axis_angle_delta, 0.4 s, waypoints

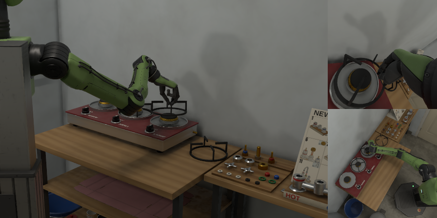R 491 -605 995, 1 -14 -99, 5 -99 14, 0, tips 15 39 123, 23 53 125, 6 53 124, -10 43 56. Base. Camera -1400 -438 1559, 95 -7 -30, -7 -100 2

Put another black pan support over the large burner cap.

position: 0.3 -0.1 -3.0; rotation: 0.33 -0.10 0.94 1.7; thumb: 0.8 4.8 -3.6; index: -0.7 -3.0 -1.9; middle: -0.2 -2.5 -1.6; ring: 0.0 0.0 0.0
